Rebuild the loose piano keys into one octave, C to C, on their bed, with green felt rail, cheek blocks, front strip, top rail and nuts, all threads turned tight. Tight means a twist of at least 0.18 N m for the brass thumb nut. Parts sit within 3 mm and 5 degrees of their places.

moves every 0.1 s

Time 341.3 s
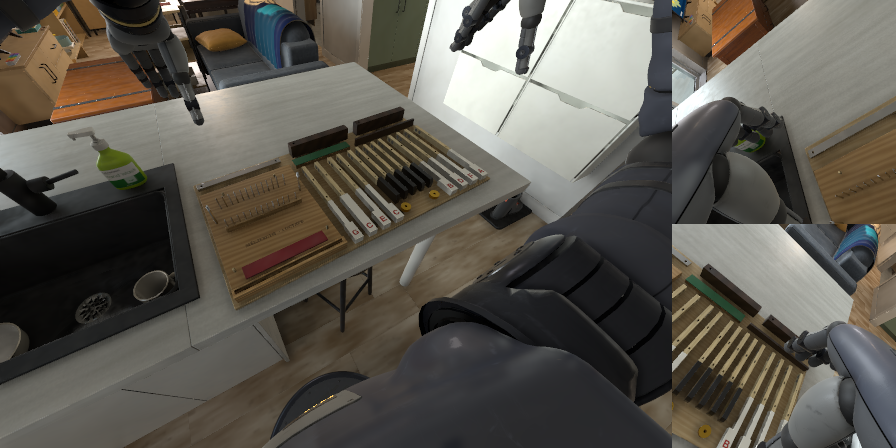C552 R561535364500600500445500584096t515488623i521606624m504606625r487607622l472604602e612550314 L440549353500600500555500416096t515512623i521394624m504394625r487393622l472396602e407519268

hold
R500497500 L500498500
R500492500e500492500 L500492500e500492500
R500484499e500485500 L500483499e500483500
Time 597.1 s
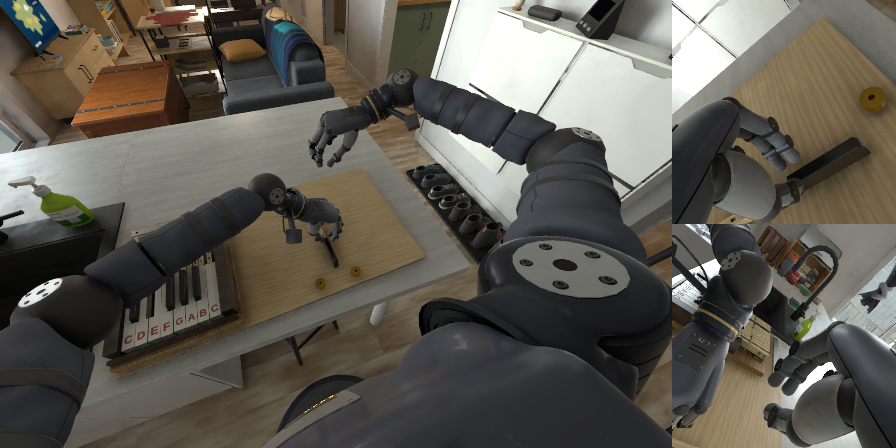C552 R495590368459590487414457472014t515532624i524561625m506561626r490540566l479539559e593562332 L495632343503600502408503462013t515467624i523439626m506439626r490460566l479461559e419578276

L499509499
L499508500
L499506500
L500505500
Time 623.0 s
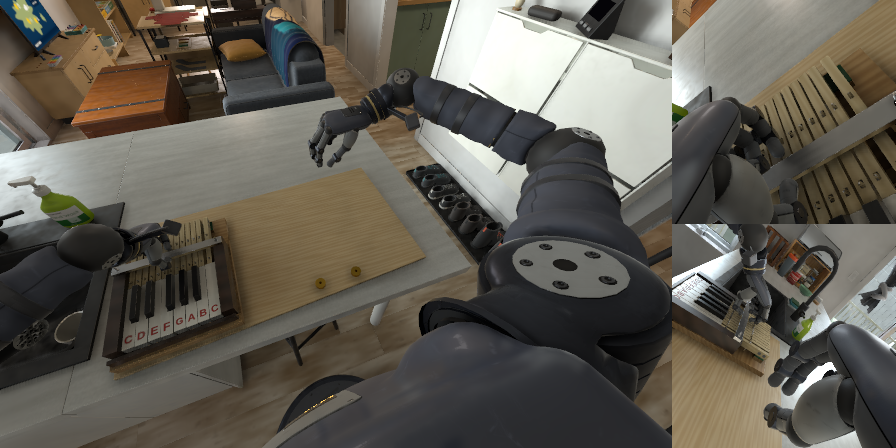C552 R495590368459590487414457472014t515532624i524561625m506561626r490540566l479539559e593562332 L401628327500600500540500408012t518472607i518435608m506456574r490459564l479461558e376574231

L509482499500502500500t499503500i499496500l500500502
L521483497500505500500r500501501e499490505
L535488495500508500500r500501501
L548497494499511500500
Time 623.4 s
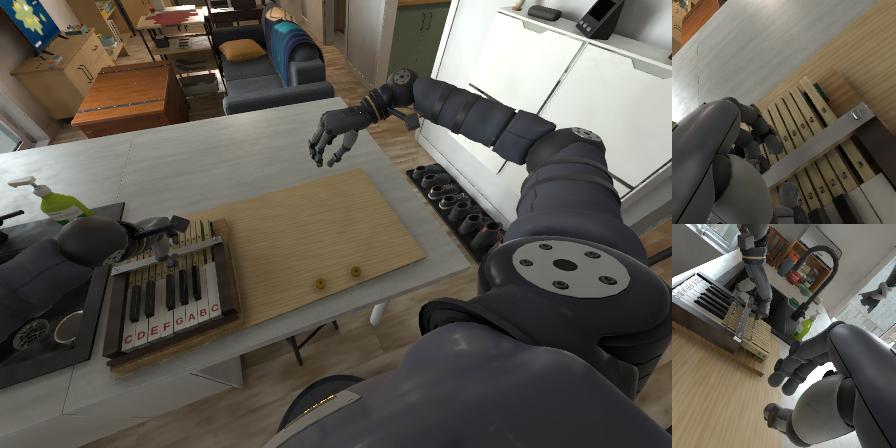C552 R495590368459590487414457472014t515532624i524561625m506561626r490540566l479539559e593562332 L412622326500600500532500405017t517475607i517431608m506456574r490460566l479461560e376571233

L557504493499514500500
L562508492500516500500
L563509492500516500500e513510521
L563509492500515499500e516509524
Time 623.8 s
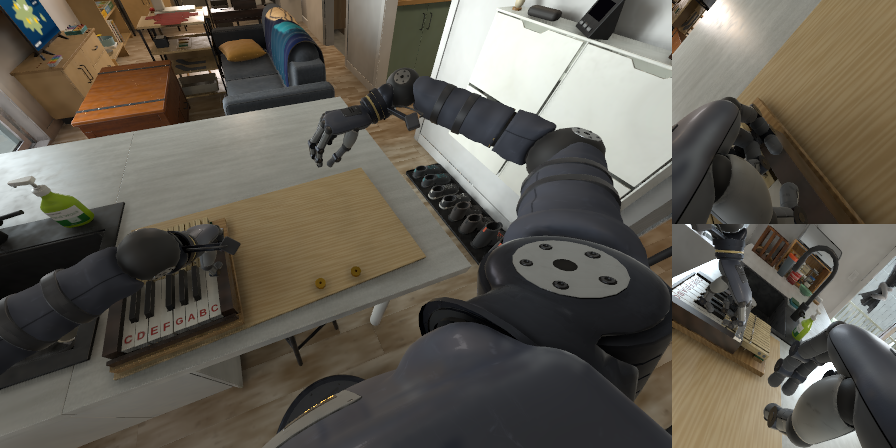C552 R495590368459590487414457472014t515532624i524561625m506561626r490540566l479539559e593562332 L438625322499600499509499400017t517475607i517431608m506456574r490460566l479461560e380575241

L563508492500515499500e519510526
L563508492500515500500e522512527
L563509492500515500500e525512528
L563509492500515499500e528511528
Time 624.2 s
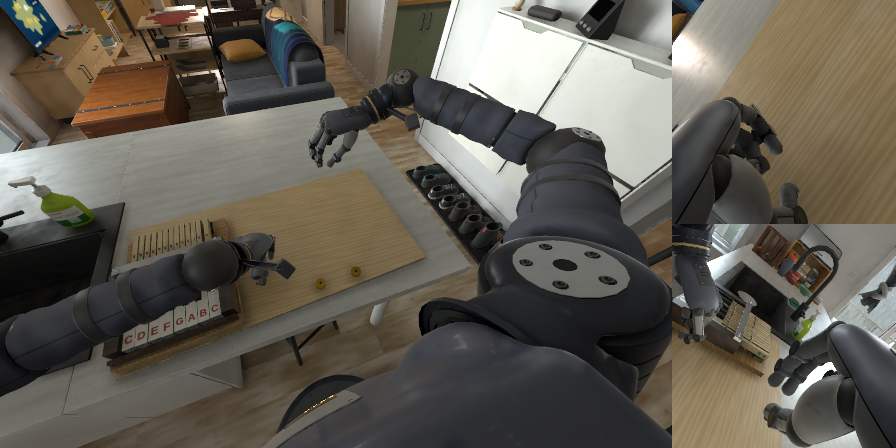C552 R495591368459590487414457472014t515532624i524561625m506561626r490540566l479539559e593563332 L465629319500600499487499401017t517475607i517431608m506456574r490460566l479461560e390579253

L562509492500515499500
L555511493501514500500
L546514493501512500500
L532516495500508499500
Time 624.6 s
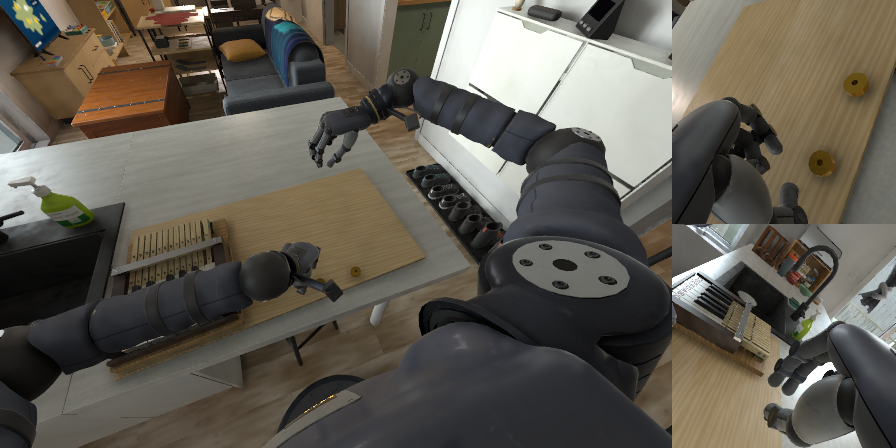C552 R495591368459590487414457472014t515532624i524561625m506561626r490540566l479539559e593563332 L487634316500600500468500405017t517475607i517431608m506456574r490460566l479461560e402585262

L519516497500505499500
L508513498
L502509499
L500504500
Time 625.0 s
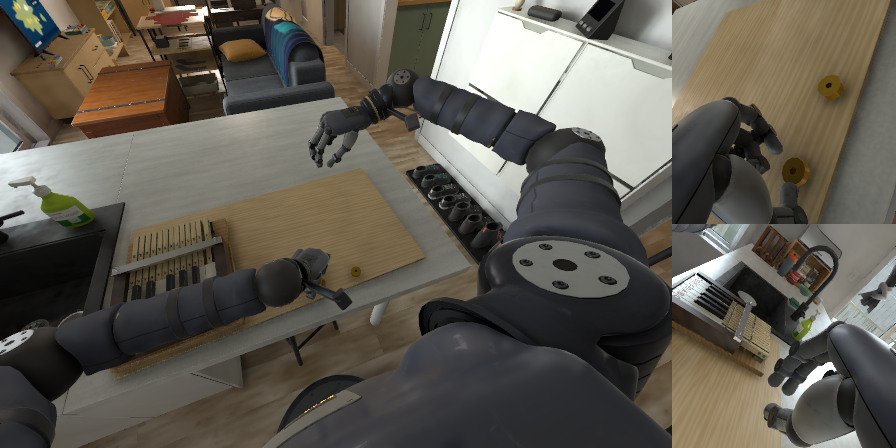C552 R495591368459590487414457472014t515532624i524561625m506561626r490540566l479539559e593562332 L491639315500600500466500406017t517475607i517431608m506456574r490460566l479461560e406588263

hold
L500500500
hold
L500501500
L500503500
L500506500e500500501
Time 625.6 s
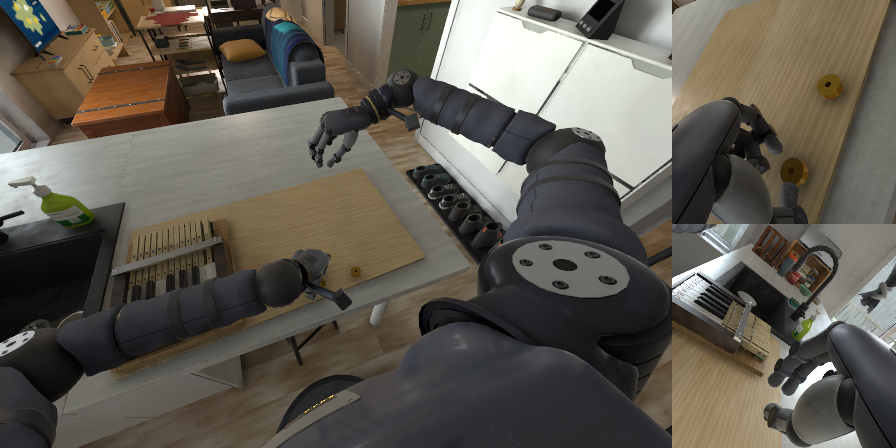C552 R495591368459590487414457472014t515532624i524561625m506561626r490540566l479539559e593563332 L491640315500600500466500406017t517475607i517431608m506456574r490460566l479461560e406589263

L500508500
L499509500
L500507499
L500504500
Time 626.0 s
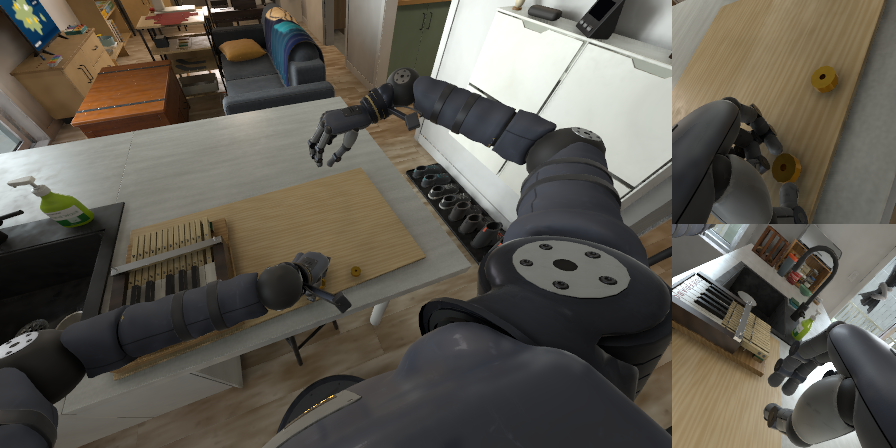C552 R495590368459590487414457472014t515532624i524561625m506561626r490540566l479539559e593562332 L490643315500600500466500406017t517475607i517431608m506456574r490460566l479461560e406590262

L500502500
hold
hold
Lt501495500i501505500
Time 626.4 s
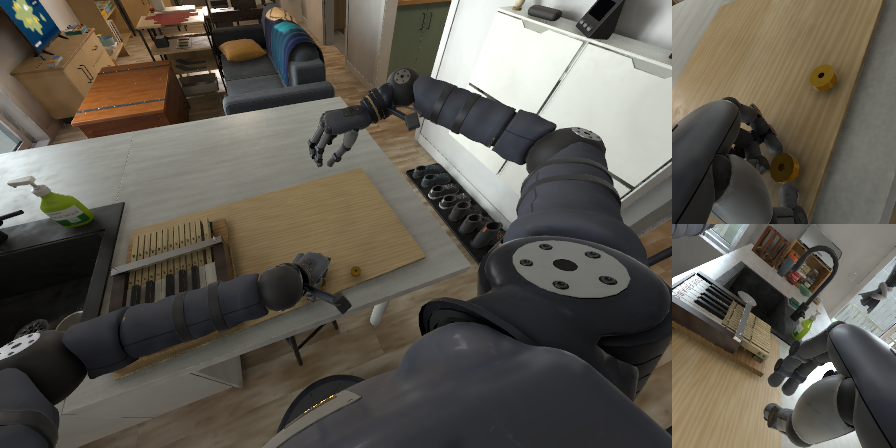C552 R495590368459590487414457472014t515532624i524561625m506561626r490540566l479539559e593562332 L491644315500600500466500406017t517475607i517431608m506456574r490460566l479461560e406590262

hold
Li500506500
Lt499501500
Lt499501499i500503498r500500499l500500499
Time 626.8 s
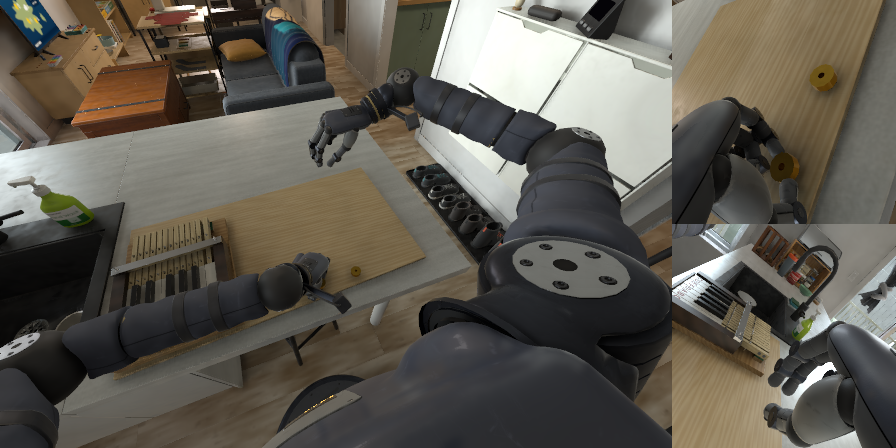C552 R495590368459590487414457472014t515532624i524561625m506561626r490540566l479539559e593562332 L491644315500600500466500406012t517472607i517436609m506456574r490460566l479461560e406590262

Lt500498498i501504497m500500497r500500497l501500498
Lt501494497i501505497l501500497
Lm500500497r500500497
Lt500494498i501506498m500500497r500500497l501500497
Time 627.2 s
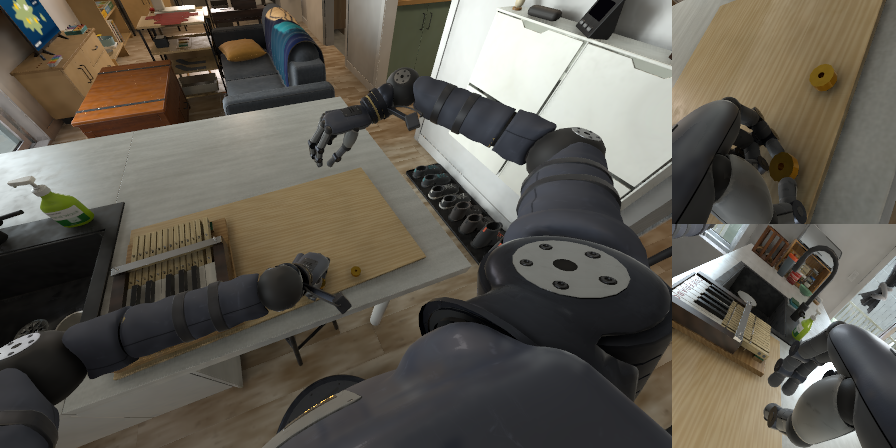C552 R495590368459590487414457472014t515532624i524561625m506561626r490540566l479539559e593562332 L490644315500600500466500406010t518471606i518437607m506456571r490460563l479461557e406590262

Lm500500497r500500497
Lm500500497r500500497l501499498
L500499500m500500497r500500497l500500498
L499496500
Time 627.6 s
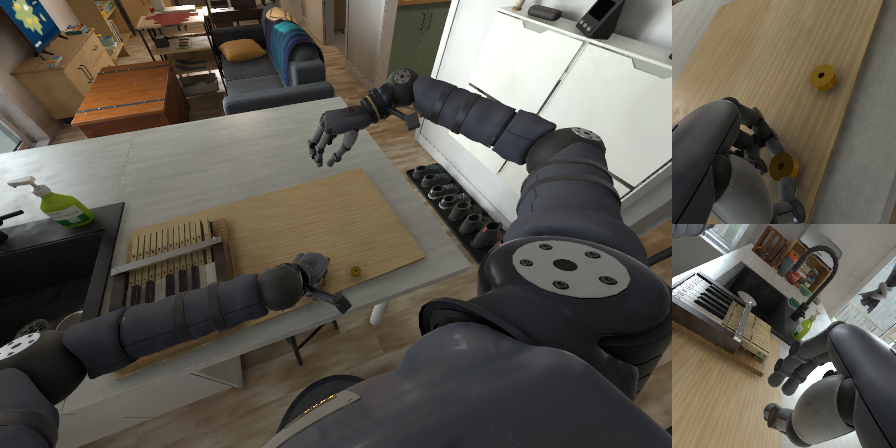C552 R495590368459590487414457472014t515532624i524561625m506561626r490540566l479539559e593562332 L490643315500600500466500406009t517470606i518436608m507456567r490460559l479461554e406590262

L497491501m500500497r500499498l500500498
L488486504
L478482507500501500500
L464480512i501507497m500499498r499499499l500499499
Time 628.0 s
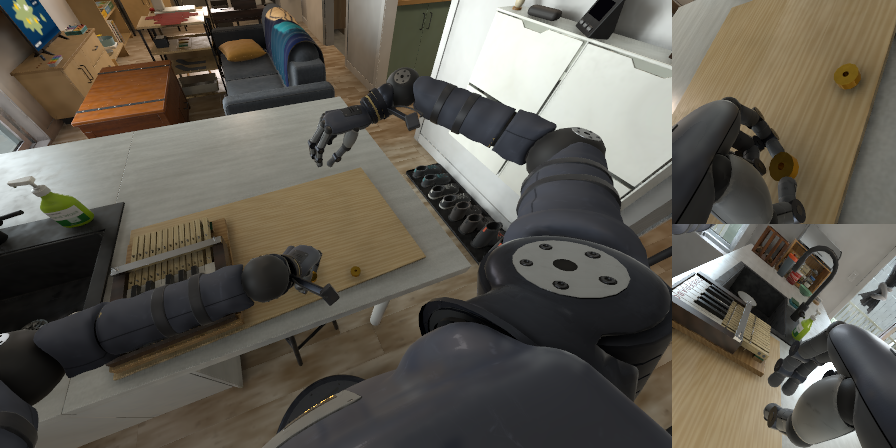C552 R495590368459590487414457472014t515532624i524561625m506561626r490540566l479539559e593562332 L484637318500600500465500406009t517470606i518436608m507456564r490459558l479461552e402586262

L454478516500501500500e470473487
L447479518500502500500e468470483
L443480519500502500500r500499499l500499499
L442480519500502500500
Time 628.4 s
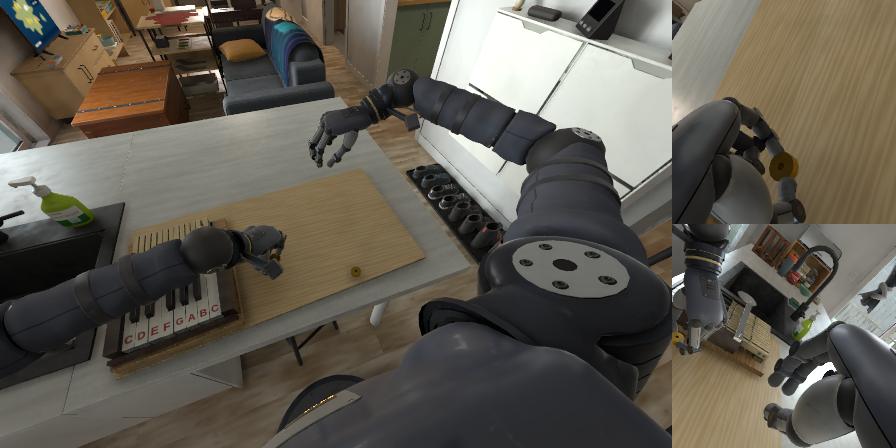C552 R495591368459590487414457472014t515532624i524561625m506561626r490540566l479539559e593562332 L461629326500600500463500407010t517470606i518436608m507455563r490458557l478459551e390575255

L442480519
L442480520500502500500
L444482519
L450486517500501500500
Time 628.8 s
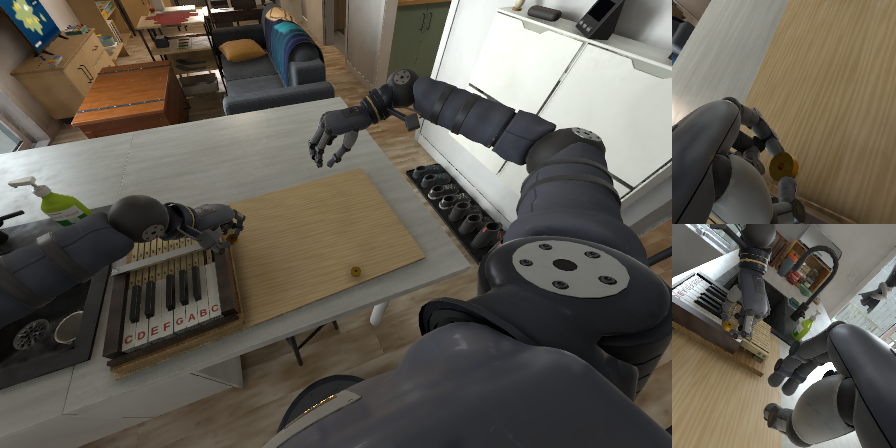C552 R495591368459590487414457472014t515532624i524561625m506561626r490540566l479539559e593562332 L437621334500600500461500408010t517470606i518436608m507455563r490458556l478459551e382566247

L458492514500501500500
L471499510500501500500
L483504506e499498499
L492507502
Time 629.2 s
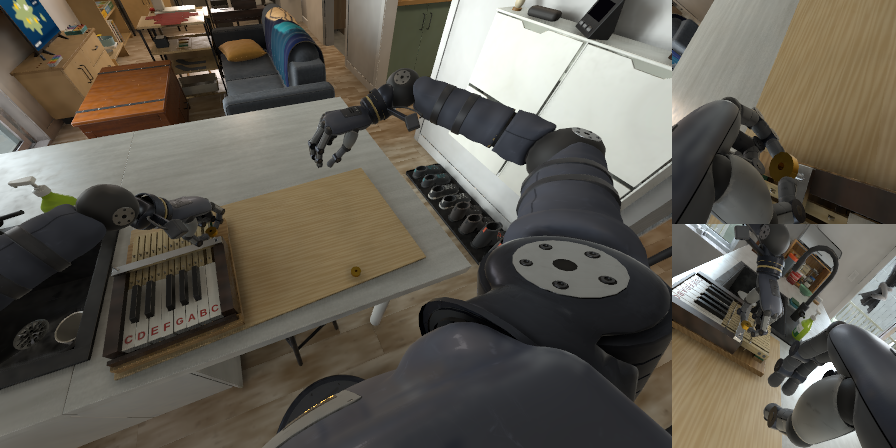C552 R495591368459590487414457472014t515532624i524561625m506561626r490540566l479539559e593562332 L426621338500600500460500408010t517470606i518436608m507455563r490458556l478459551e380565245

L497505501
L500503499
hold
hold
hold
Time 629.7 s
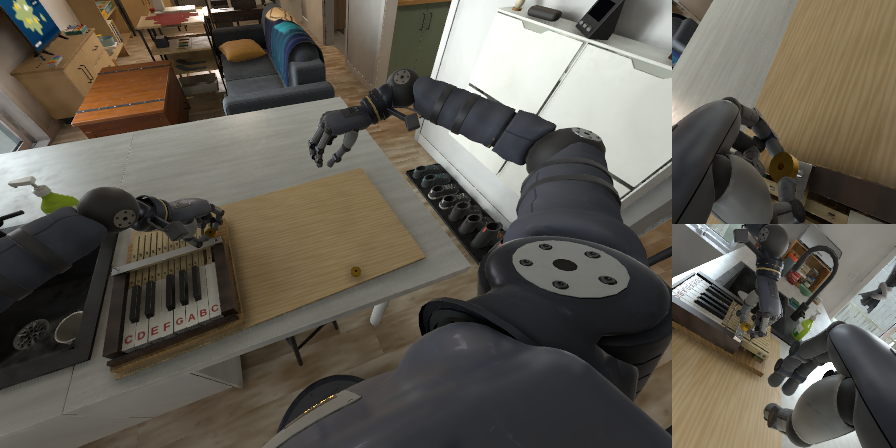C552 R495591368459590487414457472014t515532624i524561625m506561626r490540566l479539559e593562332 L426622338500600500460500408010t517470606i518436608m507455563r490458556l478459551e380565245

L500503500
L500506500500501499500
L500507500
L500506500
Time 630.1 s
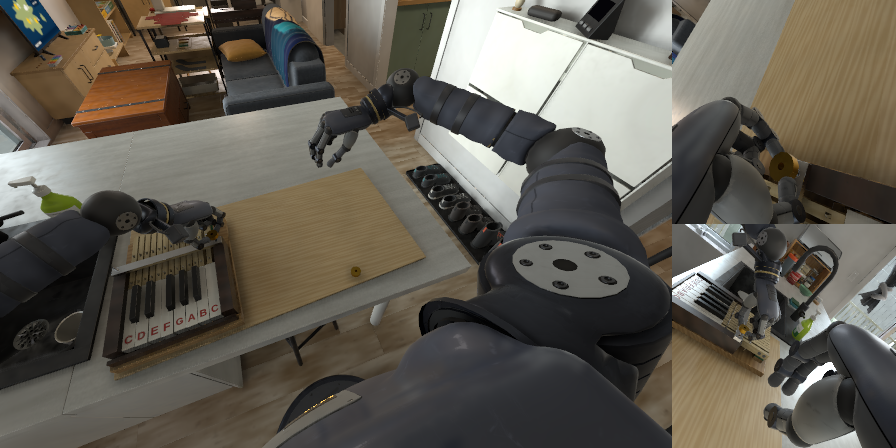C552 R495591368459590487414457472014t515532624i524561625m506561626r490540566l479539559e593562332 L426624338501600500459500409010t517470606i518436608m507455563r490458556l478459551e380566245

L500505500
L500505500
L500504500
L500503499
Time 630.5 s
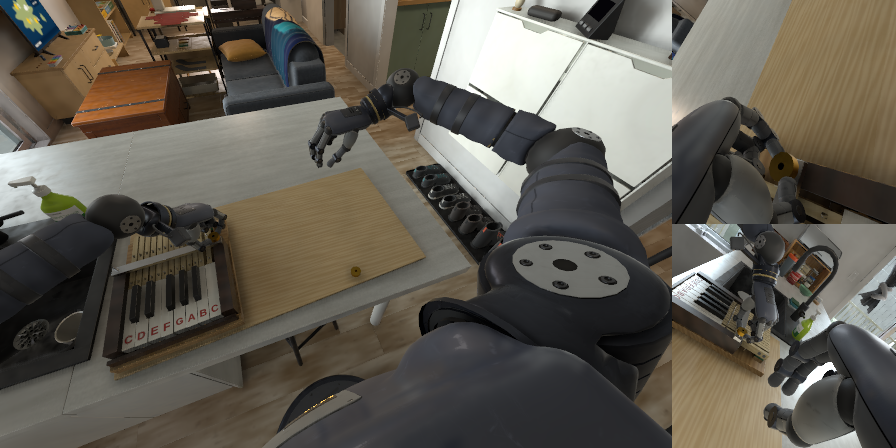C552 R495591368459590487414457472014t515532624i524561625m506561626r490540566l479539559e593562332 L426626338501600500459500409010t517470606i518436608m507455563r490458556l478459551e380568245

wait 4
Lt501497499i501505498r500499500
Lt500499499i500502499
Lt500501500i500499500r500501500
Lt500502500i500498500r500501500
Lt500504501i500497500
L500500500t500504501i500497500
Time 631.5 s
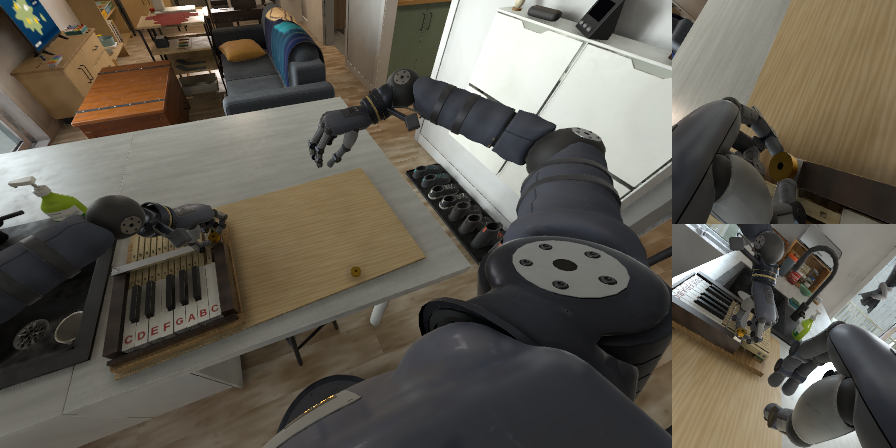C552 R495591368459590487414457472014t515532624i524561625m506561626r490540566l479539559e593562332 L426627338501600500459500409013t517473606i517433608m507455563r490458556l478459551e380568245

Lt500503500
Lm500501505r500500503l500501501
Lm500501506r500501504l500502505
Lm500500506r500501507
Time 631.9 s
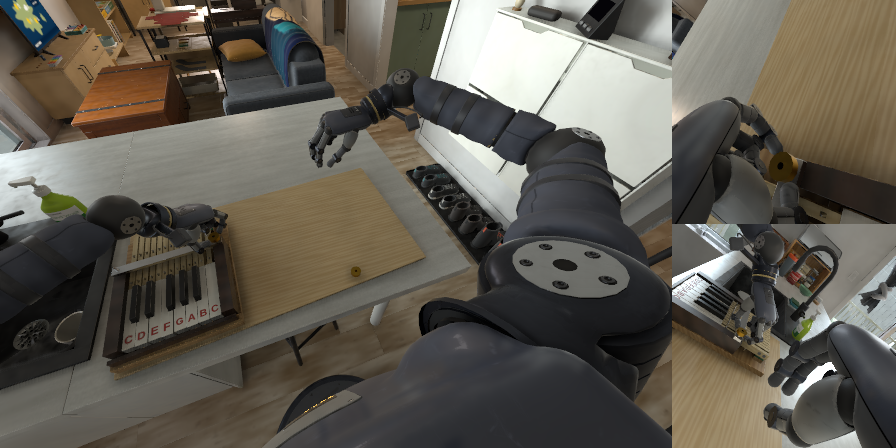C552 R495591368459590487414457472014t515532624i524561625m506561626r490540566l479539559e593562332 L426627338501600500459500409017t517475607i517431608m507456567r490459559l478460553e380568245

Lm500500506
Lm500500505r500501504l501500502
Lm500501504r500500502l501500502
Lr500500502
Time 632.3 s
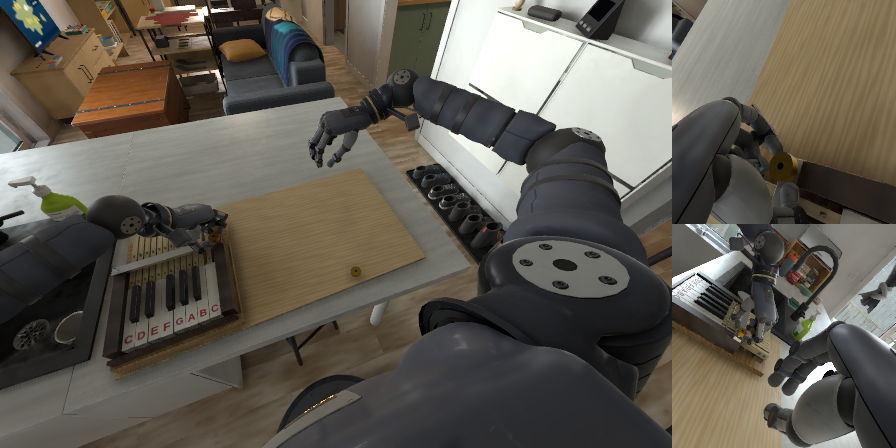C552 R495591368459590487414457472014t515532624i524561625m506561626r490540566l479539559e593562332 L426627338501600500459500409017t517475606i517431608m507456573r490460565l479461557e380568245

L500496500l500500502
L501492500
L505488499l500500502
L512486498500499500500
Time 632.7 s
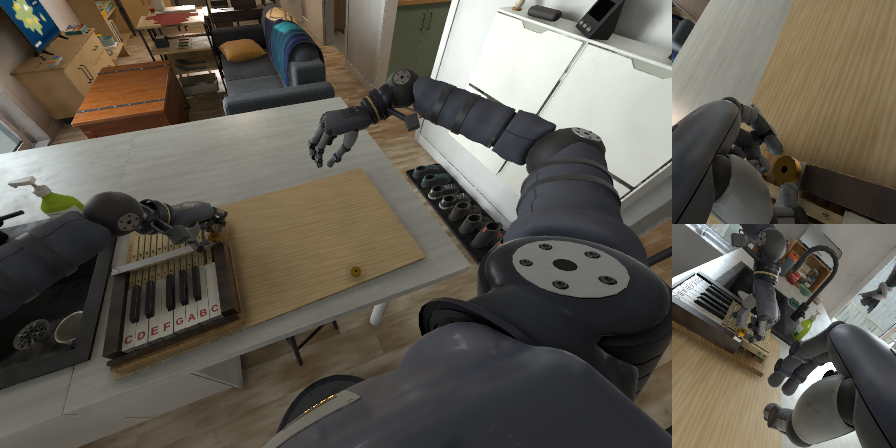C552 R495591368459590487414457472014t515532624i524561625m506561626r490540566l479539559e593562332 L427624338501600500459500409016t517475606i517431608m507457574r490460566l479461559e380567245

L524489496
L537496494
L549504492500499500500
L556511491e515508520
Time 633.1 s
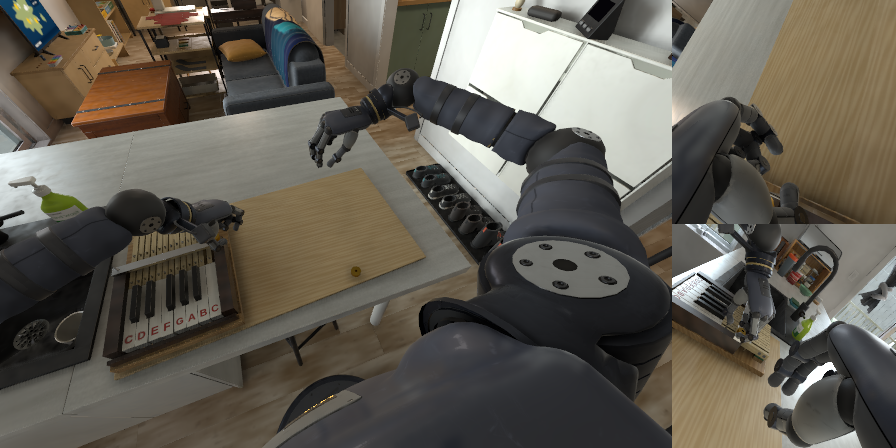C552 R495591368459590487414457472014t515532624i524561625m506561626r490540566l479539559e593562332 L441622335501600500460500408016t517475606i517431608m507457574r490460566l479461560e383567249

L560515490500499500500e520511524
L560515490500498501500
L560514490
L560514490500499500500
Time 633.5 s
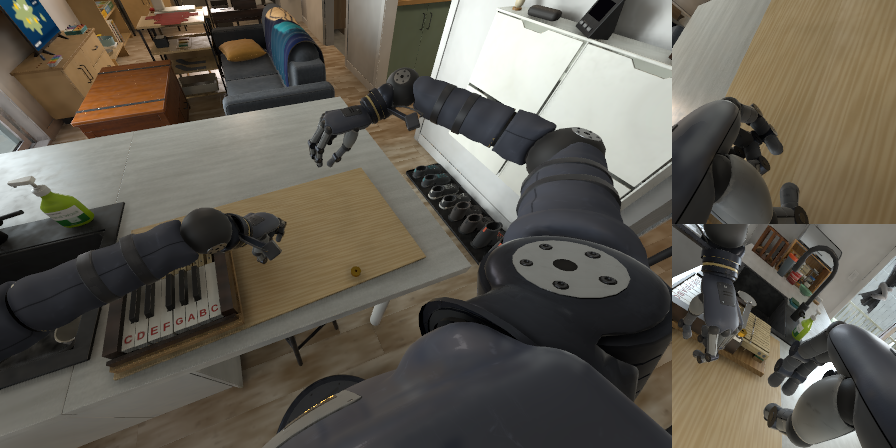C552 R495590368459590487414457472014t515532624i524561625m506561626r490540566l479539559e593562332 L466628331500600500462500407016t517475606i517431608m507457574r490460566l479461560e393572260

L560515490500499500500
L560515490500498500500
L560514490e543517523
L558514490500499500500e545522517
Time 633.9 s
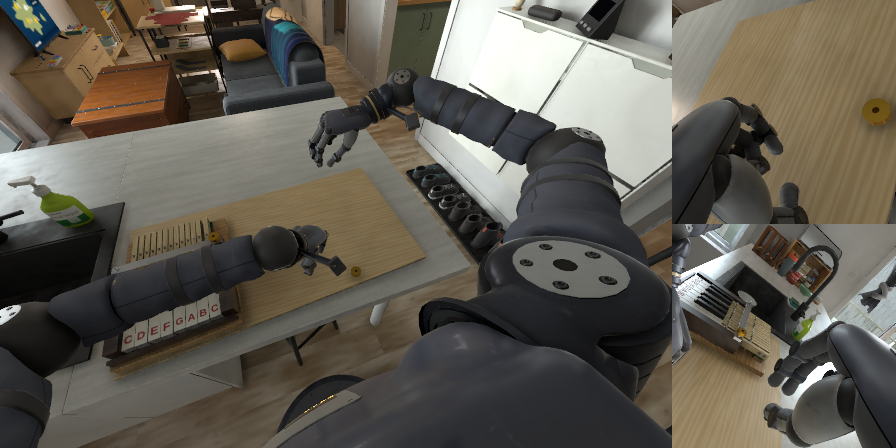C552 R495590368459590487414457472014t515532624i524561625m506561626r490540566l479539559e593562332 L492634327500600499464500407016t517475606i517431608m507457574r490460566l479461560e410581270

L552513491501499500500e545532507
L543510493501499500500e541536499
L529507495e530527497
L517504497500499500500e519516497
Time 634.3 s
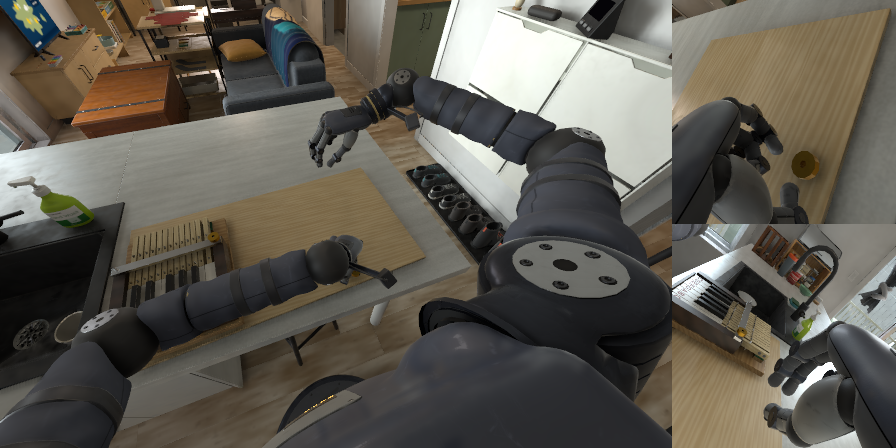C552 R495590368459590487414457472014t515532624i524561625m506561626r490540566l479539559e592562332 L511639324500600500465500406016t517475606i517431608m507457574r490460566l479461560e426594271

L507502498e509507498
L502500499
hold
hold
L500503500
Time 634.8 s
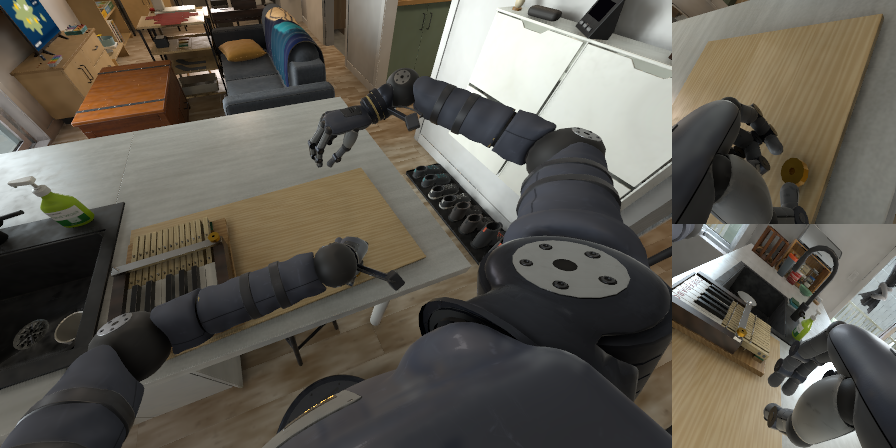C552 R495590368459590487414457472014t515532624i524561625m506561626r490540566l479539559e593562332 L513639323500600500466500406016t517475606i517431608m507457574r490460566l479461560e429595270

L500507500
L500509499e502507496
L500509499e503510494
L500507500e503511493
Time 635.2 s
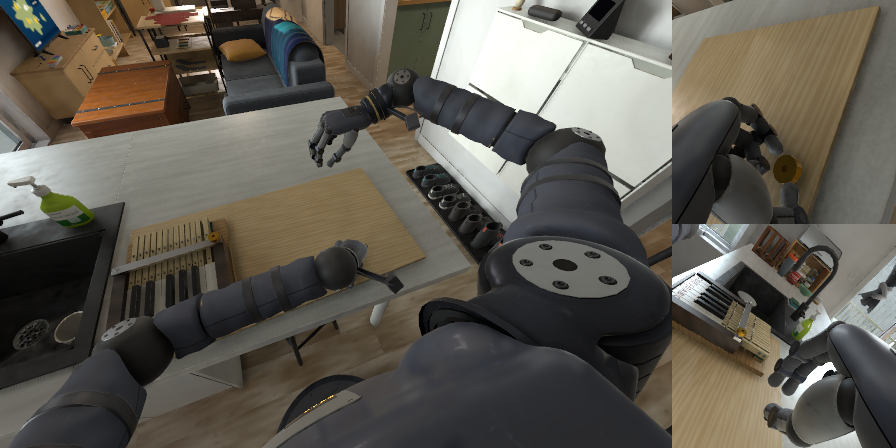C552 R495590368459590487414457472014t515532624i524561625m506561626r490540566l479539559e593562332 L513642323500600500466500406016t517475606i517431608m507457574r490460566l479461560e429598269

L500505500e503510493
Le502506496
hold
hold
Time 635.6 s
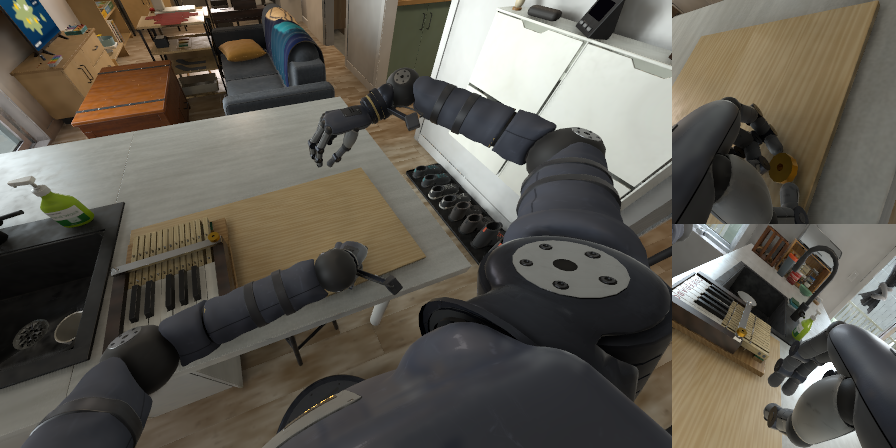C552 R495590368459590487414457472014t515532624i524561625m506561626r490540566l479539559e593562332 L513644323500600500466500406016t517475606i517431608m507457574r490460566l479461560e430601267

Lt500496500i500505500
Lt500495500
Li500506500
Lt499501500i500501499
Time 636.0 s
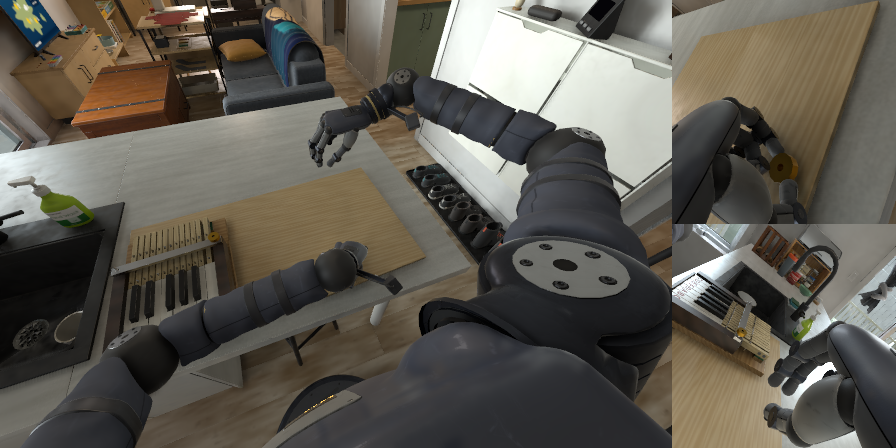C552 R495590368459590487414457472014t515532624i524561625m506561626r490540566l479539559e593562332 L513644323500600500466500406012t517473607i517435609m507457574r490460566l479461560e430601267

Lt500499499i501503498m500500499r500500499l500500499
Lt500496498i501505497m500500497r500500497l501500497
Lt501494497i501506497
Lt501495498m500500497r500500497l501499497
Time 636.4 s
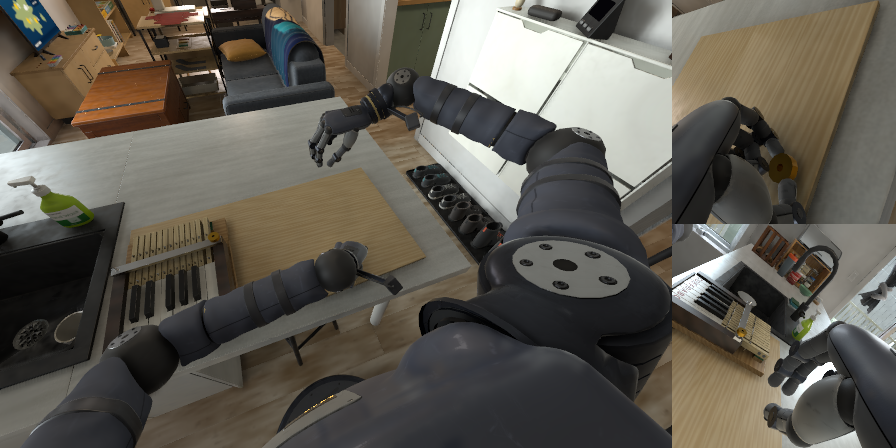C552 R495590368459590487414457472014t515532624i524561625m506561626r490540566l479539559e593562332 L513644323500600500466500406010t517472606i518436607m507457571r490460563l479461557e430601267

Lt501494498i501506498m500500497r500500497l501500497
Lm500500497r500500497l500500498
Lm500500497r500500497l500500498
L499499500
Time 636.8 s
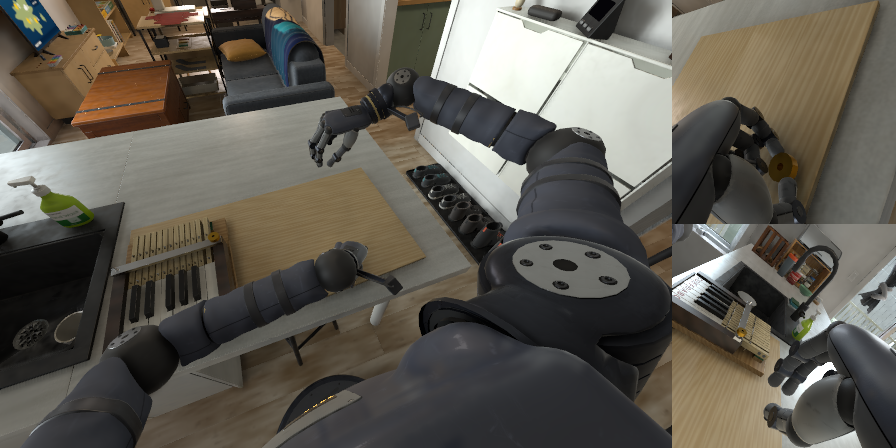C552 R495590368459590487414457472014t515532624i524561625m506561626r490540566l479539559e593562332 L513644323500600500466500406010t518471606i518436608m507457567r490460560l479460554e430601267

L499495500i501507497m500500497r500499497l500499498
L498491500
L491486499
L479483499500501500500m500499498r499499499l500499499
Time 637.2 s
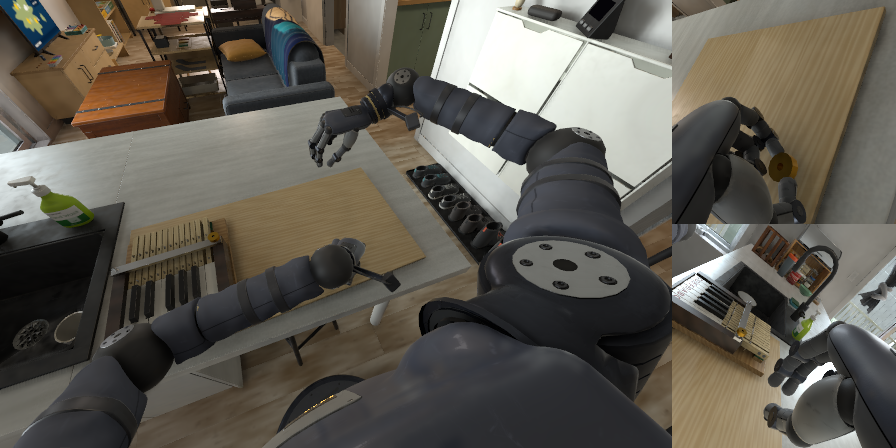C552 R495590368459590487414457472014t515532624i524561625m506561626r490540566l479539559e592562332 L510639323500600500466500406010t518471606i518436608m507457565r491459557l479460552e428600267

L464482498
L452484498
L442487497m500499499r500499499l500499499
L437488497500501500500e449485476
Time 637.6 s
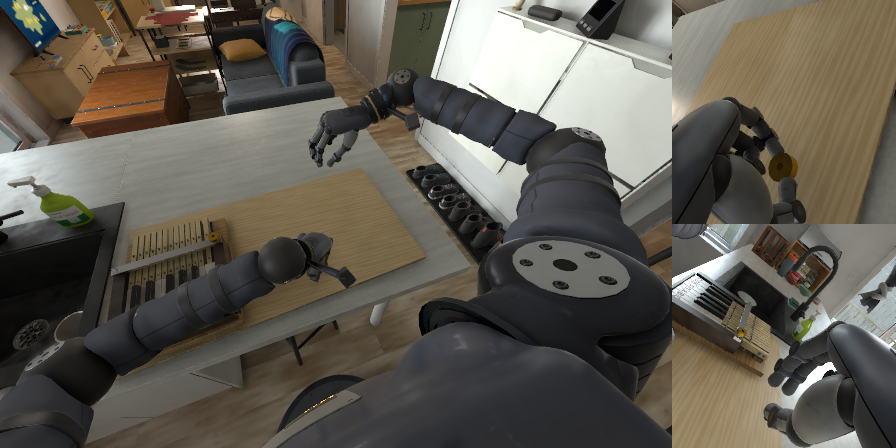C552 R495590368459590487414457472014t515532624i524561625m506561626r490540566l479539559e593562332 L489633322500600500465500406010t518471606i518436608m507455563r490458556l478458551e412596262

L436489497e450482473
L436490497500501500500
L435490497499501500500
L435489497
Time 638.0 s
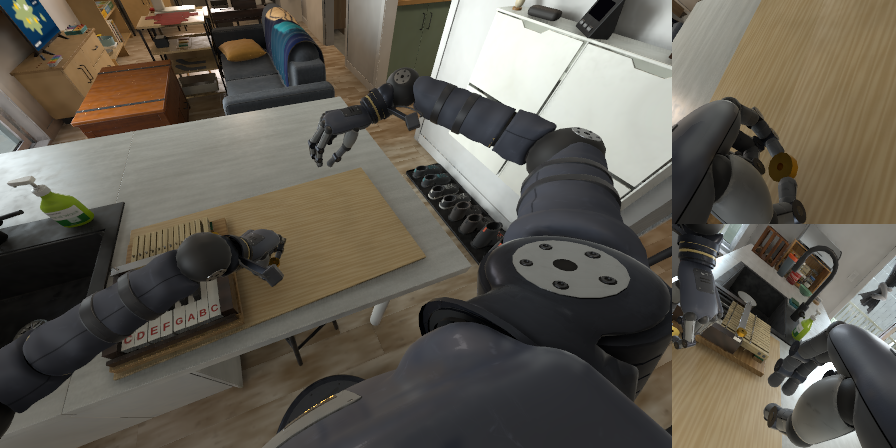C552 R495590368459590487414457472014t515532624i524561625m506561626r490540566l479539559e593562332 L461628321500600500464500407010t518471606i518436608m507455563r490458556l478458551e392589249

L436489497500501500500
L436489497
L435490497500501500500e474478465
L435490497499501500500
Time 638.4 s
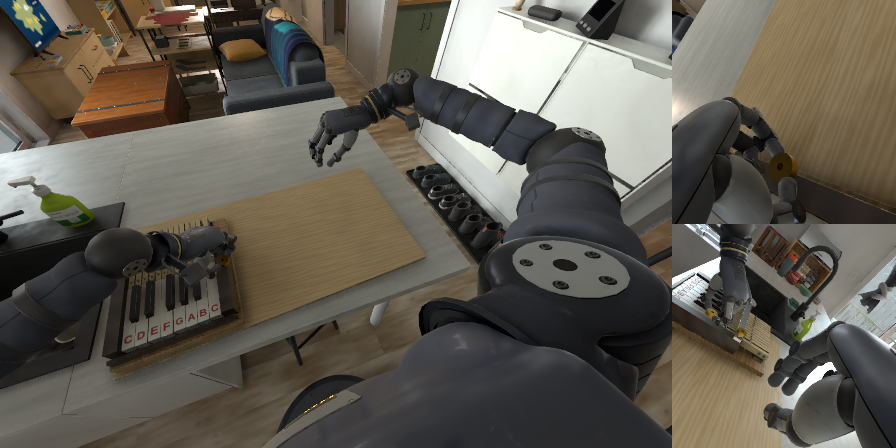C552 R495590368459590487414457472014t515532624i524561625m506561626r490540566l479539559e593563332 L433624320500600500462500407010t518471606i518436608m507455563r490458556l478458551e379581234

L435490497499501500500
L436490497500501500500
L436490497
L436489497500501501500
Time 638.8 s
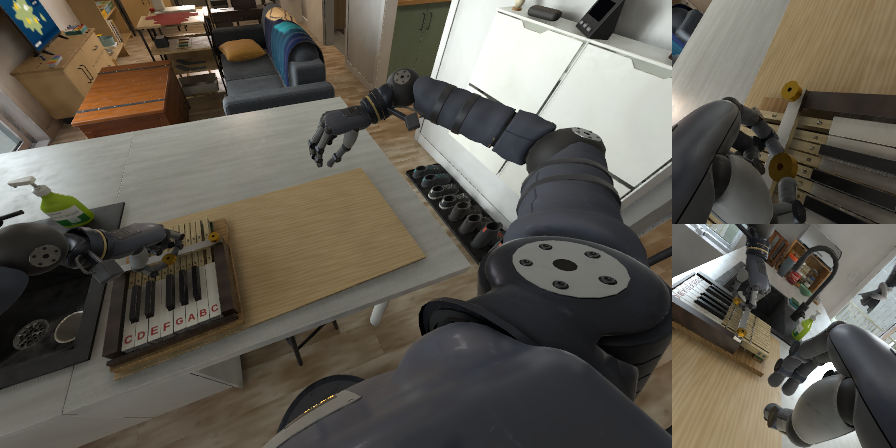C552 R495590368459590487414457472014t515532624i524561625m506561626r490540566l479539559e593562332 L406620319500600500461500408010t518471606i518436608m507455563r490458556l478458551e373574222

L436490497
L438491497500501500500
L447496497
L459502498
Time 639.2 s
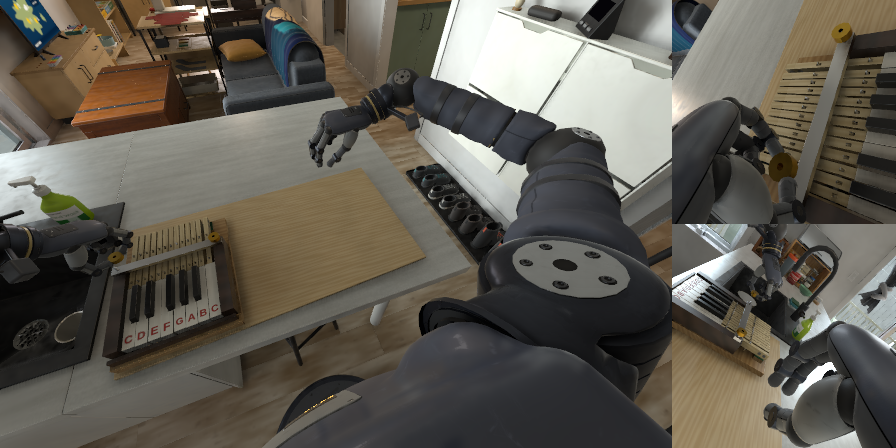C552 R495590368459590487414457472014t515532624i524561625m506561626r490540566l479539559e593562332 L381617318500600500460500408010t518471606i518436608m507455563r490458556l478458551e372571218

L474509499e500499502
L487511500
L495510500
L499508499
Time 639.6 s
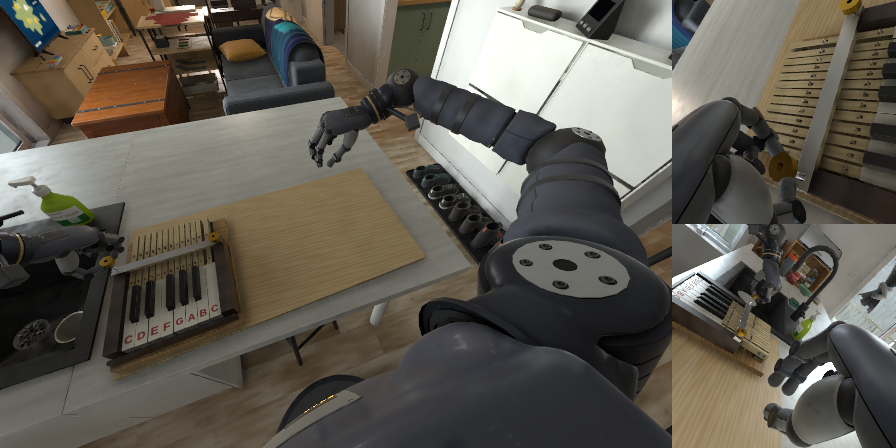C552 R495591368459590487414457472014t515532624i524561625m506561626r490540566l479539559e593562332 L376621318500600500460500408010t518471606i518436608m507455563r490458556l478458551e372572218

L500504499
hold
hold
L500503500500501500500
L500505500
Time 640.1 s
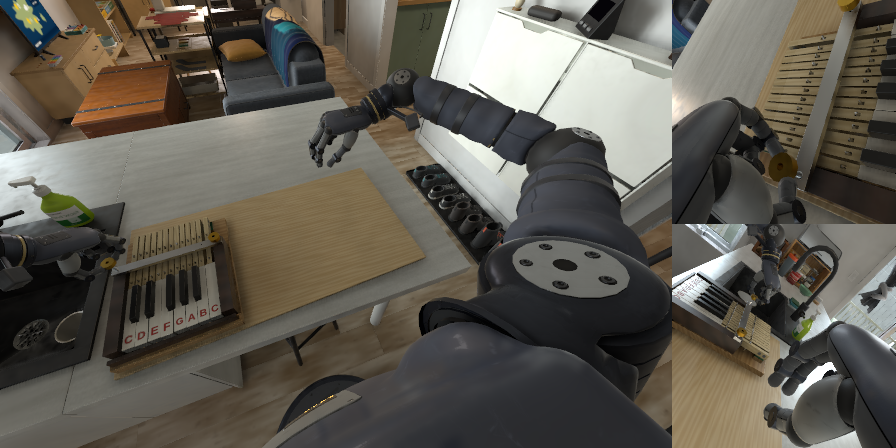C552 R495591368459590487414457472014t515532624i524561625m506561626r490540566l479539559e593562332 L376622318500600500460500408010t518471606i518436608m507455563r490458556l478458551e372573218

L500506500
L500506500
L500506500
L500505500
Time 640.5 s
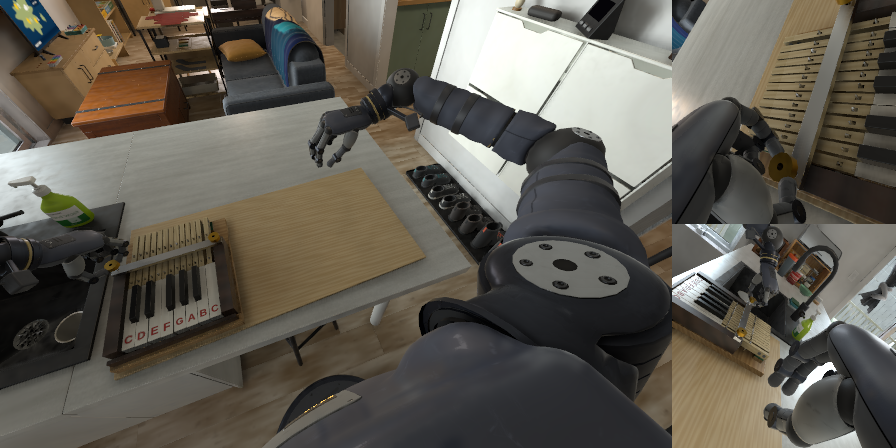C552 R495591368459590487414457472014t515532624i524561625m506561626r490540566l479539559e593562332 L376625318500600500459500409010t518471606i518436608m507455563r490458556l478458551e372574218

L500504500
L500503500
hold
hold
